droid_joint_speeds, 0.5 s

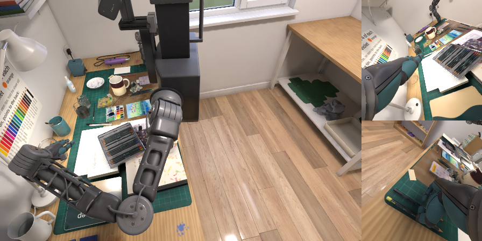R joints 37 85 -69 52 126 -86 -146, 281 -722 763, 3 -14 -99, -21 97 -15, 6, tips 17 32 107, 18 62 108, 6 43 74, -10 40 66. L joints 28 73 -15 111 105 -81 -41, 450 331 991, -1 0 -100, -35 94 0, 30, tips 56 -104 74, 27 -143 97, 4 -154 102, -18 -145 98. Torso joints 366. Base. Camera -42 733 1678, 4 -67 -75, -100 -1 -5

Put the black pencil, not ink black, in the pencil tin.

[-0.02, -0.05, -0.01, -0.07, 0.01, 0.02, -0.04, 0.94, 0.000, 0.000, 0.000, 0.000, 0.000, 0.000, 0.000, 0.000, 0.000, 0.000, 0.000, 0.000, 0.00, 0.00, 0.00, 0.00, 0.00, 0.00, 0.00, 0.69, 0.000, 0.000, 0.000, 0.000, 0.000, 0.000, 0.000, 0.000, 0.000, 0.000, 0.000, 0.000, 0.000, 0.000, 0.000, 0.000]
